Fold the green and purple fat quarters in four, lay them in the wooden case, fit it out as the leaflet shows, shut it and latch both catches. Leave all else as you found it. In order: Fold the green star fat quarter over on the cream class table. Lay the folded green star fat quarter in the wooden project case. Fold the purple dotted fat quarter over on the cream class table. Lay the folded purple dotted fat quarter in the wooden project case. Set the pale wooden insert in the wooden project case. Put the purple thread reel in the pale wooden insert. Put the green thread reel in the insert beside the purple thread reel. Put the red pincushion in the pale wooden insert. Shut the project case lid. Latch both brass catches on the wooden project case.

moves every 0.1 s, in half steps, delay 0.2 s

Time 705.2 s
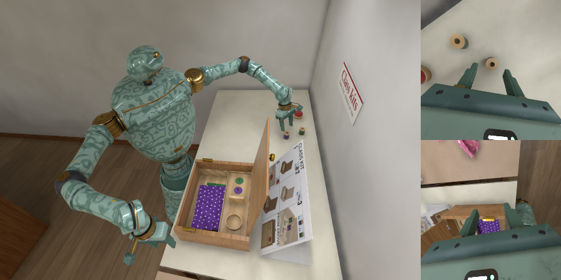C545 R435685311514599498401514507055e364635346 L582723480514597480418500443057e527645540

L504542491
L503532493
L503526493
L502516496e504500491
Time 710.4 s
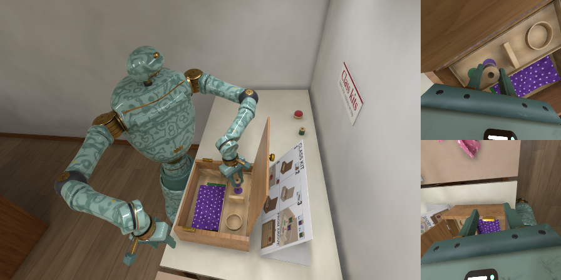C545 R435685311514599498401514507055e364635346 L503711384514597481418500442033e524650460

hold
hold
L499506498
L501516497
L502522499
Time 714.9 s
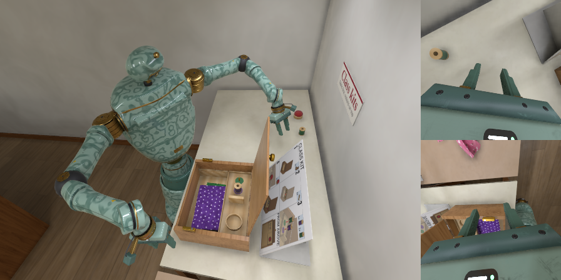C545 R435685311514599498401514507055e364635346 L578714465524592468420500440044e526644540

L586522572498498497500
L582522569491498494512
L578522570487498489500
L560516557488498488500
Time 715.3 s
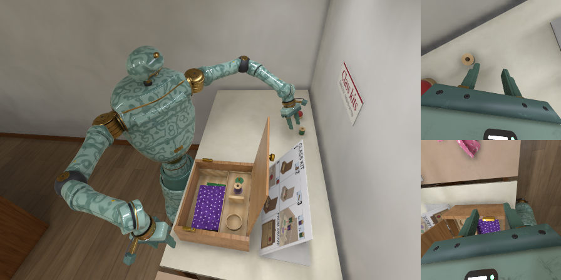C545 R435685311514599498401514507055e364635346 L594718478525591466420500439057e527645540

L529506529493498493500e502496496
Le502494499
hold
hold
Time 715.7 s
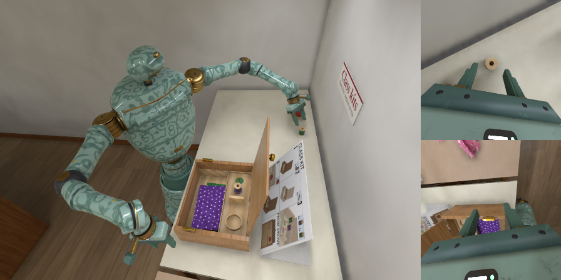C545 R436685311514599498401514507055e364635346 L604721487531586460421500438056e527646539

hold
hold
hold
L496500498
hold
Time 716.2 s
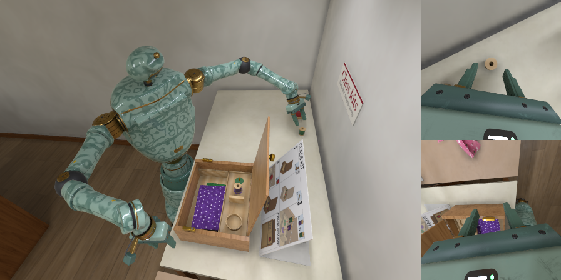C545 R436685311514599497401514507055e364635346 L604721487531587460421500438056e527646539

L498498501
hold
hold
L506524491
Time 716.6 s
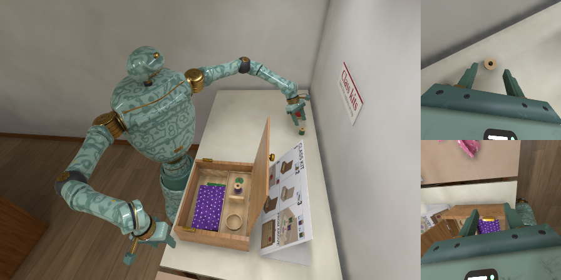C545 R435685311514599498401514507055e364635346 L603721487531587460421500438056e527646539

L513548483
L513556478
L513546483
L511536487
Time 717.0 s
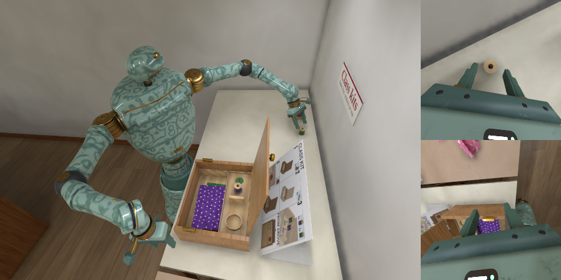C545 R436685311514599498401514507055e364635346 L606729484530587460421499438056e529650533

L507526489
L505516492
hold
hold
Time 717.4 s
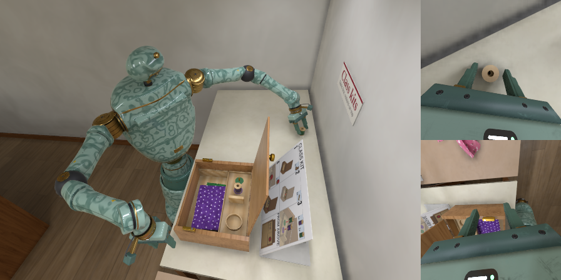C545 R436685311514599498401514507055e364635346 L607735482531587460421500438056e531655527

L498496501500500500460
L500498500500500500460
L500500500500500500460
L500500500500500500490
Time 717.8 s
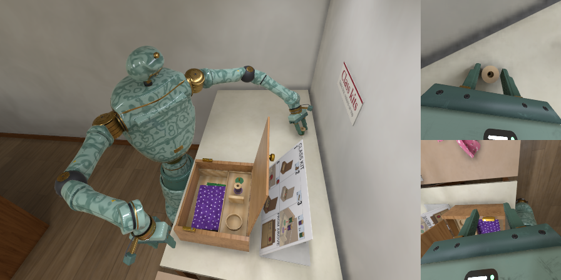C545 R435685311514599498401514507055e364635346 L607735482531587460421500438031e531655527

L498500501500500500490
L498500501500500500490
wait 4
L495462499
L484428493500504500500
L464422482500508500500
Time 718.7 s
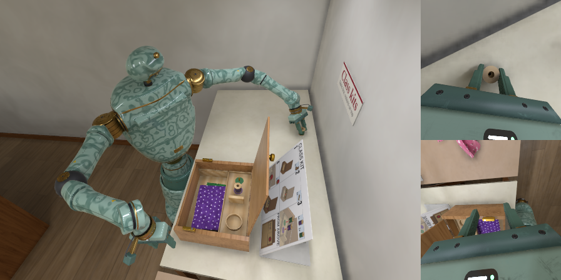C545 R435685311514599498401514507055e364635346 L607735481531587460421500438031e531655527

L443436472500514500500
L425450461500518500500
L412458455498522501500
L400464451498524501500
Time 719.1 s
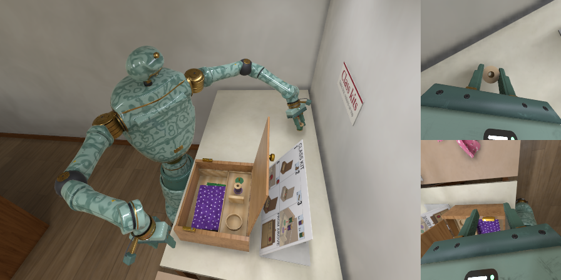C545 R435685311514599498401514507055e364635346 L599720477529587459417501444031e527646539

L397468450500526500500
L394468445501526502500
L396468444499526503500
L397470443499526503500
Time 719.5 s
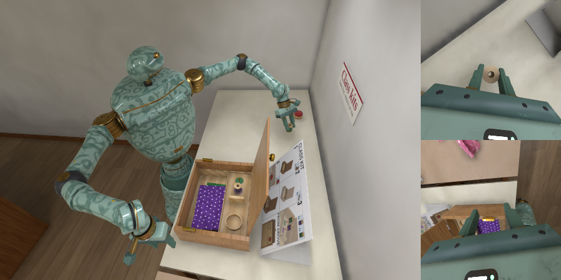C545 R435685311514599498401514507055e364635346 L578713467522587455409501459031e523643546

L399470438498524501500
L401472434500522500500
L405472432500522500500
L406472431501522502500
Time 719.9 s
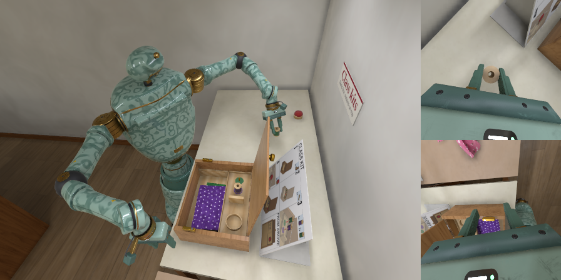C545 R435685311514599498401514507055e364635346 L557707455513586452403501475031e523642545

L408472430499522503500e526502458
L408474430498522501500
L408472430500520500500
L410476429500520500500
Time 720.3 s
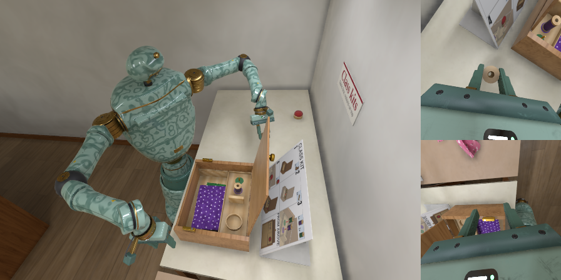C545 R436685311514599498401514507055e364635346 L538701439505587450400500490031e528643537

L415478425500518500500
L422484419498516501500
L432490415498512501500e522502398
L443502411500508500500
